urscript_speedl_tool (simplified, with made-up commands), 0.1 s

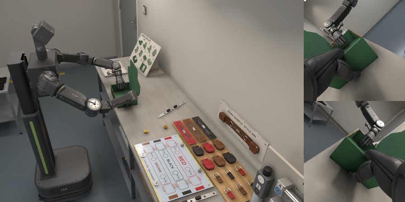R -183 1112 1625, -5 98 19, -32 -20 93, 8, tips 13 28 104, 17 48 105, 3 49 104, -10 47 102, -23 54 92. L -259 1112 1839, 6 98 -19, -30 20 94, 11, tips 12 -27 104, 17 -50 105, 4 -51 104, -11 -47 102, -24 -49 92. Base. Camera 1947, 0 55 83, 100 -1 0

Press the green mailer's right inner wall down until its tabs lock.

right: speedl(in_tool([-0.005, 0.003, -0.013, 0.04, 0.01, -0.01]), a=5)
right: rq_move(234)
right: set_thumb([0.000, -0.017, 0.001])
right: set_index([0.000, 0.003, -0.014])
right: set_middle([0.000, 0.000, 0.000])
right: set_ring([0.005, 0.009, -0.002])
right: set_little([-0.012, 0.000, 0.000])
left: speedl(in_tool([-0.006, -0.001, -0.010, -0.05, -0.03, 0.00]), a=5)
left: rq_move(220)
left: set_thumb([-0.005, 0.025, 0.006])
left: set_index([0.001, -0.026, -0.001])
left: set_middle([0.000, -0.019, 0.010])
left: set_ring([-0.001, -0.024, 0.001])
left: set_little([-0.003, -0.033, 0.001])
set_base([0.000, 0.000, 0.00])
